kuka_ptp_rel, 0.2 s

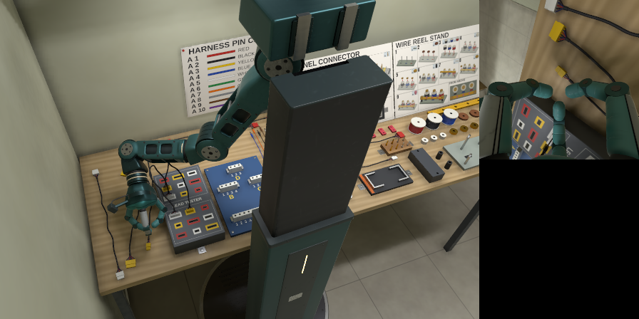R joints -59 21 57 62 -106 71, 119 365 830, -46 3 -89, 88 -14 -46, 22, tips 0 -19 136, 17 10 136, -16 10 136. Torso joints 762. Base. Camera -611 385 1924, 61 -26 -75, -37 -93 2

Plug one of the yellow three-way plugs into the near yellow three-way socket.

PTP_REL {A1 -2.80, A2 2.23, A3 -9.10, A4 -0.12, A5 6.08, A6 -4.54}
GRIP(21.4)
